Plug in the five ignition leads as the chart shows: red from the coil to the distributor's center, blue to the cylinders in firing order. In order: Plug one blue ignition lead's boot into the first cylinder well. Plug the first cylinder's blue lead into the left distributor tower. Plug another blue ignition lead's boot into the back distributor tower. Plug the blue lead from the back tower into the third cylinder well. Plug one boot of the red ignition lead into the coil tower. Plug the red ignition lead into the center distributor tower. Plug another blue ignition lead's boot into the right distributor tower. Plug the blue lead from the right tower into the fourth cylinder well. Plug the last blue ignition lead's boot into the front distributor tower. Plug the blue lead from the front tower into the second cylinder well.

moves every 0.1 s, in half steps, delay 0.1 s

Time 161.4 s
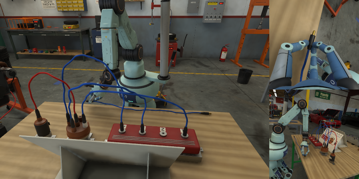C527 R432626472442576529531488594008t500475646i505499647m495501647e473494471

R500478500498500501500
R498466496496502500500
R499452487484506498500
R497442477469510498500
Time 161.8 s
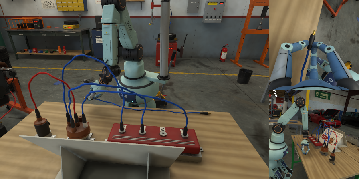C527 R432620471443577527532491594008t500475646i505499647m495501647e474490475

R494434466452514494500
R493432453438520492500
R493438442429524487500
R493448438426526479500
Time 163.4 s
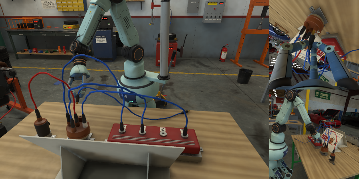C527 R433590419513570430596509526007t500476645i506499647m496501647e471480498

R506516454492498477500
R507522465495500489500
R506522473498500496500t500514494i476490483m523488483
R504518483t500512495i478491485m521489485
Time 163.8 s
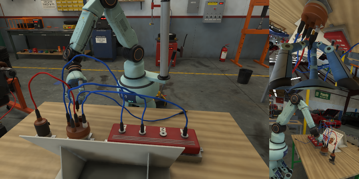C527 R435594409524564427596496528007t500476645i506499647m496501647e462486490

R503512492
hold
hold
R500500500
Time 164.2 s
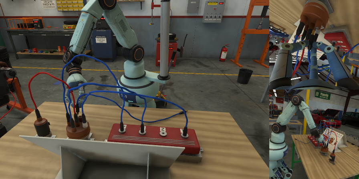C527 R435596407524564427596496528008t500475645i506500647m496501647e461488488

hold
hold
R500502500498500496500
R500502500498500490500
R498506501498500486500
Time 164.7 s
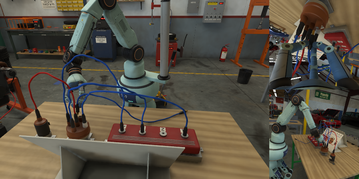C527 R435596407524564427596495528008t500475645i506500647m496501647e460488487

R499508503498500481500
R499506503497500482500
R501506502498500486500
R500508500499500492500
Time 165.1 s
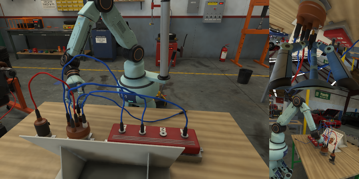C527 R435597408532559426595484528008t500475645i506500647m496501647e456492486

R500508500
R500510500
R500510500
R500508500
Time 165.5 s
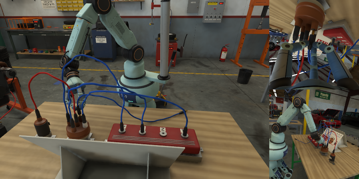C527 R435599408534557425594481528008t500475645i506500647m496501647e454493485

R500506500
hold
Rt500513495i477490484m522488484
Rt500515494i475489481m525487481
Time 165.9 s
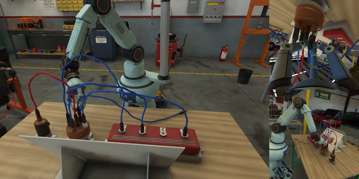C527 R435600408534557425594481528007t500476645i506500647m495501647e453494484

Rt500517492i472488478m527486478
Rt500519492i471487477m528485477
hold
Rt500518492
hold
Rt500522489i468485472m532483471
R502506499t500526486i463482465m536480464
R502510499t500527485i463482463m537480462
R499516498
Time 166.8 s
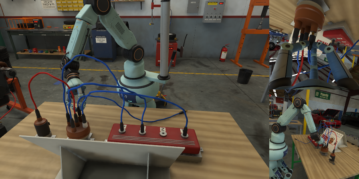C527 R435600408534557425594481528006t500477645i505499647m496501647e453494484

R499522498
R501520497
R502518499
R501514497
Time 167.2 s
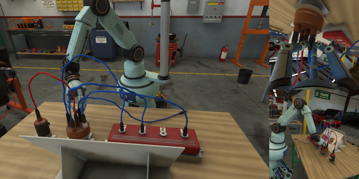C527 R435603408534557425594481528006t500478644i505500647m496502647e452496483

hold
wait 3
R501506497
R501504497
R502500499
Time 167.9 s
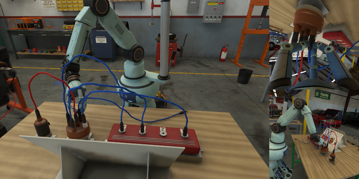C527 R435603408534557425594482528006t500478644i505500647m496502647e452496483

R502498499
hold
Rt500523488i465483467m534481466
R500498500t500520491i468485472m532482471
Rt500523488i465483467m534481466
Rt500526486i463482462m537479462
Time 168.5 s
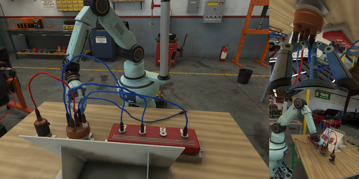C527 R435603408534558425594481528006t500477644i505499647m496502647e452495483

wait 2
Rt500490500i493499494m507497494
Rt500483500i503505500m495503500
Rt500483499
Rt500490500m497503500
Rt500502501
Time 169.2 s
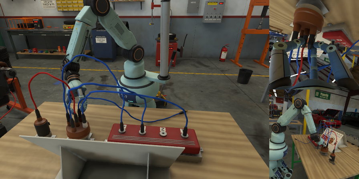C527 R435603408534557425594481528022t500461644i508503647m492504647e452495483

Rt500506502i501501500
hold
Rt500503501
Rt500501501
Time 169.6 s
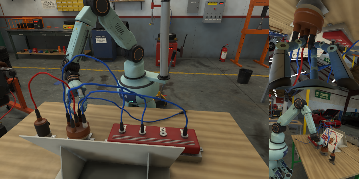C527 R435603408534557425594481528020t500466646i509505647m492505646e452495483

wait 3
R501500502
R501498506
R496494517
R495492528502502499500
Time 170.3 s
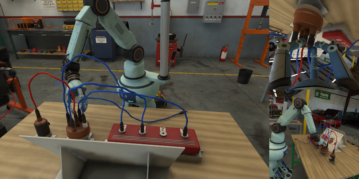C527 R435602409534557425594481528020t500466647i509505647m492505646e452495483

R502492540506504493500
R513490551509508485500
R529492559517514478500
R549494564524520470500
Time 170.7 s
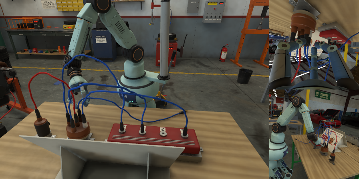C527 R437601418534559427594473522020t500466647i509505647m492505646e453492488

R573498560531524461500
R592502552538526456500
R599504538540524455500
R602504524540522457500
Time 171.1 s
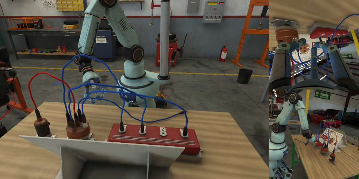C527 R454601431539564434583444495020t500466647i509505647m492505646e461485493

R602506511540518461500
R606508503541514463500
R608508500541512468500
R614506497541510469500
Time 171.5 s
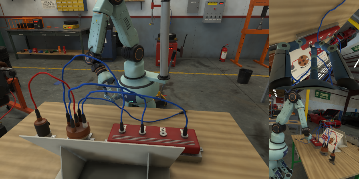C527 R477603433550568447561429466020t500466647i509505647m492505646e470482493

R617506500541506474500
R621510503543504478500
R626512510544502481500
R631516516545500483500
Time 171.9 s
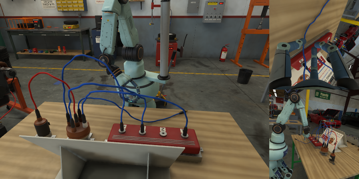C527 R503605434561571466545433441020t500466647i509505647m492505646e477482489

R631518523547500487500
R630522530548500490500
R624524532547502498500
R624526532544502501500
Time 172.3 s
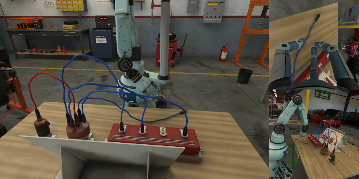C527 R532609440567573491539454420020t500466647i509505647m492505646e486484482

R616530529539504505500
R603532523535504507500
R586536513527504506500
R569540503519504505500
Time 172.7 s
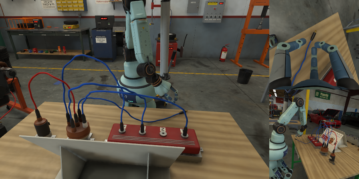C527 R556616446564576510538480410020t500466647i509505647m492505646e499489473

R547540498512504502500
R529536496504504500500
R514526496
R506518498500500500500
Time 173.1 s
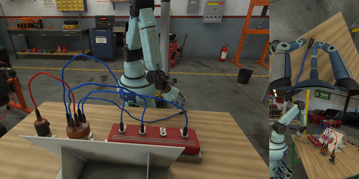C527 R565624446563576514535487407020t500466647i509505647m492505646e508496465

hold
hold
R500500500
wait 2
R503506497
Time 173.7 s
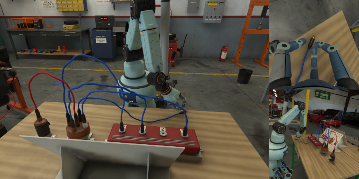C527 R566625446563576514536487407020t500466647i509505647m492505646e509498463

R505516491
R508526488
R509532485
R506534489
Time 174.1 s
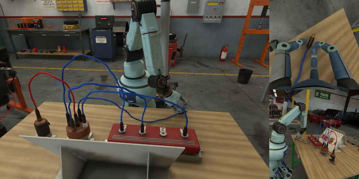C527 R567630444563576514536488407020t500466647i509505647m492505646e510500460

R504528494500502500500
R503518497
R502510499
R500504500
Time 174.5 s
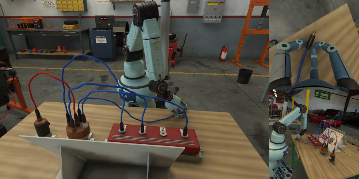C527 R568635442563576514535488407020t500466647i509505647m492505646e512505456

hold
Rm499500501
Rm498500501
hold
Rt500500499m497499501
Rm496499502
hold
Rt500503501i495498500m504497500
hold
Rt500504501i495498500
R500504500t500505500
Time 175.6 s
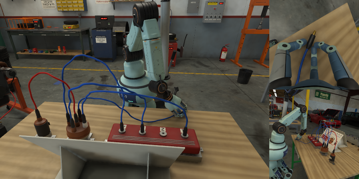C527 R568635442563576514535488407015t500469647i507504647m494503647e512506455

R502506499t500506500
R502508499t500506500
Rt500506500
Rt500502499i495498497m503498498
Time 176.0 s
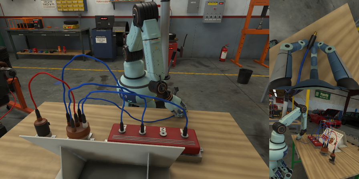C527 R568635443563576514535488407011t500473647i507503648m494503647e512506455

Rt500509496i485492491m513493492
Rt500517493i476487483m522487484
Rt500521490i471485476m527485477
hold
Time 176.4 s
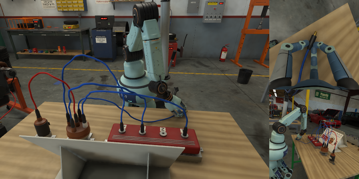C527 R568635443563576514535488407008t500476646i506501647m495502647e512506455

R501506497m526486478
hold
hold
hold
R501500497
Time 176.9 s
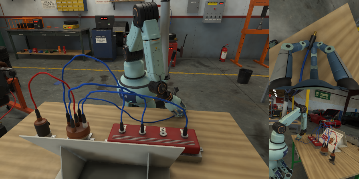C527 R568635443563576514535488407007t500477645i506501647m496502646e512506455

R501494497
R501482497
R498466496496498502500t500514495i477489484m520489485
R496448486486494504500t500513495i478490485m519490486
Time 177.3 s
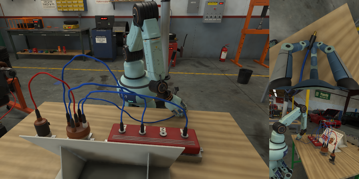C527 R568634442563576514535488407007t500477645i506501647m496502646e512505456

R494434475475488506500
R489422459459480511500
R487418445446476516500
R486416430431470523500
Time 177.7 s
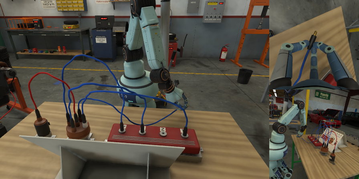C527 R566620437558581505544473414007t500476646i506501647m496502646e509493468

R483416418424468526500
R479420414424468530500t500516493i476488482m522488483
R473428416427470533500t500518492i473487479m524487481
R464440420433474537500t500520491i471486477m526486478
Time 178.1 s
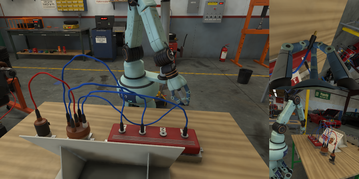C527 R562602419545585471568447450007t500476646i506501647m496502646e505483484

R452458429440478543500
R436478436446480547500
R424496443454484550500
R422514449462488549500
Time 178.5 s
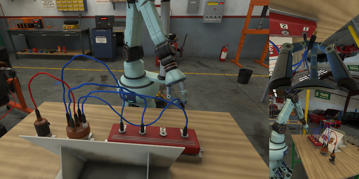C527 R551591403527576441590458487007t500477646i506501647m496502646e503480489

R426530453471490545500
R436540457481494536500
R453542461488496527500
R470540465492498517500
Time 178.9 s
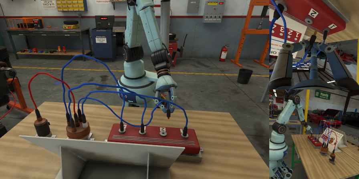C527 R535595392509567426599488501007t500477646i506501647m496502646e504483482

R486532471495500509500t500517492i474487479m524487481
R494524481t500513495i478490485m519490486
R500518489
hold
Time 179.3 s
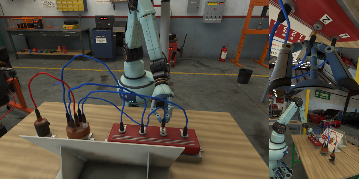C527 R530602386504564424600496502007t500477646i506501647m496502646e506489473

R499502498
hold
hold
hold
R501502502496500500500
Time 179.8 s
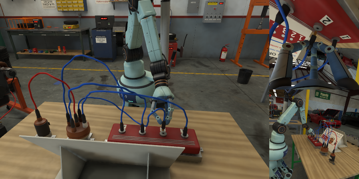C527 R530603385504564424600496502007t500476646i506501647m496502646e506490472

R501506502492500501500
R501510502489500500500
R502512504487500499500
R502512504489500500500
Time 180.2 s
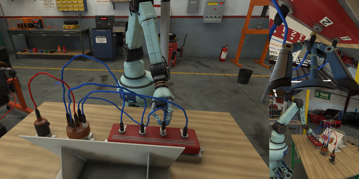C527 R531604385504559420600496502007t500476646i506501647m496502646e507491471

R501512502494500501500
R500512500
R500510500
R500508500
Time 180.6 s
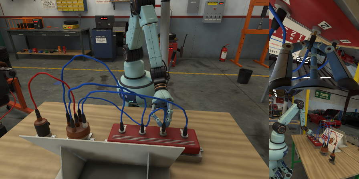C527 R531607385504556417600497502007t500476646i506501647m496502646e509493468

R500506500
hold
Rt500516493i476488482m522488483
Rt500518492i474487480m525487481
Rt500520491i472486477m527485478
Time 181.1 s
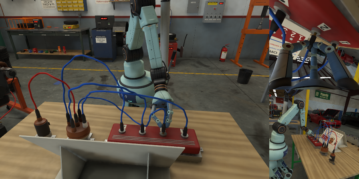C527 R531607385504556417600497502007t500477646i506501647m495502647e509494467

hold
Rt500519491
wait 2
R500506500t500526485i465481465m534481467
R500512500t500528484i463480462m535480464
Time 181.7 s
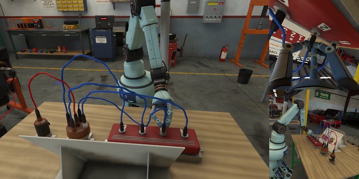C527 R531607385504556417600497502006t500477646i505501647m496502647e509494467

R500518500
R499520498i463480462
R497522499
R499522498m536479463
